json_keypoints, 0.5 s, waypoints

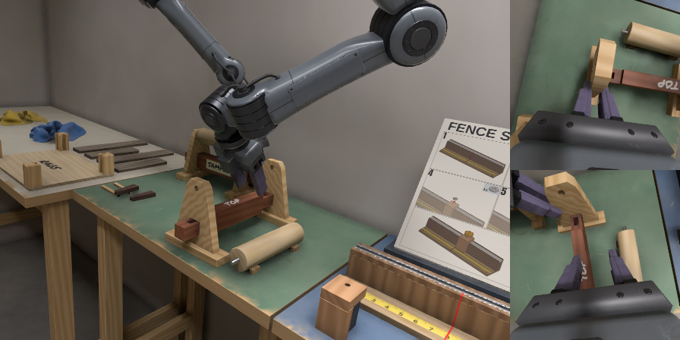R 274 -123 137, 52 -14 -84, -27 -96 -1, 50. L 429 -85 107, -12 -46 -88, -97 26 0, 18. Base. Camera -481 -428 418, 89 35 -29, 39 -91 10
{"right": {"points": [211.5, -105.6, 238.1, 283.7, -88.8, 137.5, 264.7, -156.2, 136.9]}, "left": {"points": [444.3, -30.1, 212.8, 411.3, -80.1, 107.1, 447.5, -89.8, 107.1]}, "base": [0.0, 0.0, 0.000]}

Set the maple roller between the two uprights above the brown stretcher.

{"right": {"points": [145.7, -173.0, 187.0, 221.4, -148.4, 86.1, 193.7, -236.2, 85.9]}, "left": {"points": [444.1, -30.1, 213.0, 419.5, -82.4, 107.3, 439.2, -87.7, 107.3]}}
